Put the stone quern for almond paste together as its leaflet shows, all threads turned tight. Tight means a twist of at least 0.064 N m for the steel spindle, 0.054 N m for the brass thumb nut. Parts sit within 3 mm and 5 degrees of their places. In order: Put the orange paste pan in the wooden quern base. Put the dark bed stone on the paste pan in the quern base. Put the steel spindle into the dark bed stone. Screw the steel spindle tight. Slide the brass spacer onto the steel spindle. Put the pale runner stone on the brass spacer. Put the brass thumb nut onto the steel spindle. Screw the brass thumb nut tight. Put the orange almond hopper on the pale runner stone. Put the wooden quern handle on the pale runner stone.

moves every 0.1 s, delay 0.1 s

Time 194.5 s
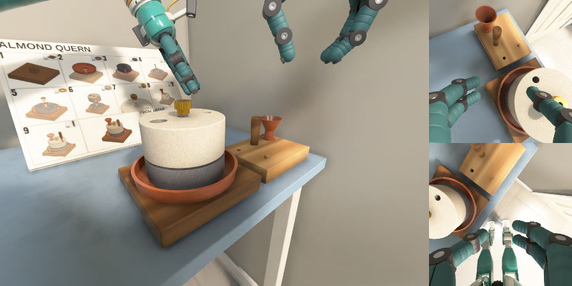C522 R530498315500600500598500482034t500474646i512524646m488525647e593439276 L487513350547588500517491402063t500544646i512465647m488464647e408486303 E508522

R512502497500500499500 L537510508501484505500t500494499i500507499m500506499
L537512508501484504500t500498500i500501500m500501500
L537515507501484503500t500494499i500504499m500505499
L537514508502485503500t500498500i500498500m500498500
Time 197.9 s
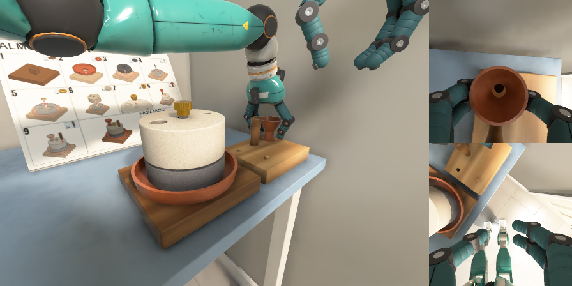C522 R537500313501600500598499482034t500474646i512524646m488525647e598439272 L532542365528593525567500426040t500529645i512472646m488471646e457488305 E508522

Lt500495500i500504500m500504500
Lt500495500i500504500m500504500
Lt500495500i500504500m500504500
Lt500495500i500504500m500504500
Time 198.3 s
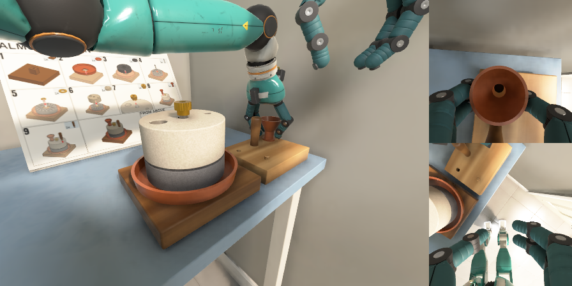C522 R537500313501600500598499482034t500474646i512524646m488525647e598439272 L532542365528593525567500426029t500523645i512477646m488476646e457488305 E508522

Lt500495500i500504500m500504500
Lt500495500i500504500m500504500
Lt500500501i500504500m500504500
Lt500501500i500499500m500504501
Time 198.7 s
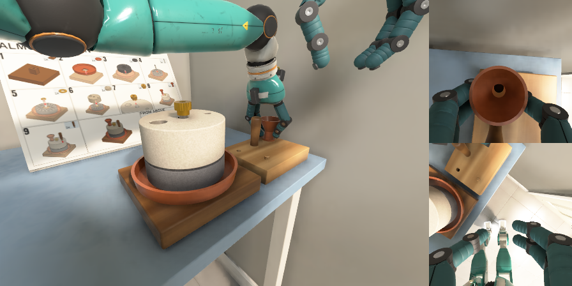C522 R537500313501600500598499482034t500474646i512524646m488525647e598439272 L532542365528593525567500426021t500518645i512481646m488480646e457488305 E508522

Li500499500m500504501
Li500499500m500505500
Lt500496499i500503499m500501499
Lt500493498i500505499m500502499
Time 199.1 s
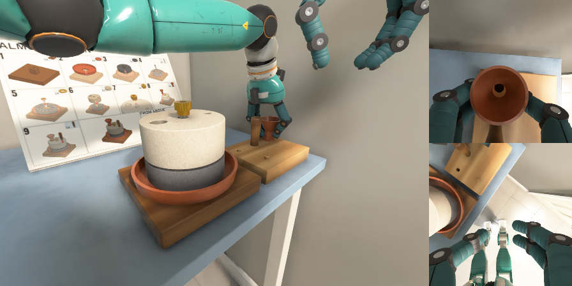C522 R537500313501600500598499482034t500474646i512524646m488525647e598439272 L532542365528593525567500426020t500519646i512481647m488484647e457488305 E508522

Lt500494498i500504499m500501499
Lm500503499
Lt500495498i500504498m500504498
Lt500494498i500505498m500505498
